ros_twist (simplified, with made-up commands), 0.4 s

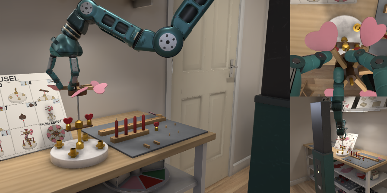R 429 377 1046, 4 1 -100, -45 -89 -3, 26, tips 0 -21 153, 18 10 152, -19 11 152. Base. Camera -368 689 1162, 77 -61 -18, -62 -78 0

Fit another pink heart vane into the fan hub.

twist: {linear: {x: 0.003, y: -0.004, z: 0.055}, angular: {x: 0.03, y: 0.01, z: -0.02}}
gripper: {position: 0.028}
thumb: {thumb_x: 0.000, thumb_y: 0.000, thumb_z: 0.000}
index: {index_x: 0.000, index_y: 0.000, index_z: 0.000}
middle: {middle_x: 0.000, middle_y: 0.000, middle_z: 0.000}
cmd_vel: {linear: {x: 0.000, y: 0.000}, angular: {z: 0.000}}
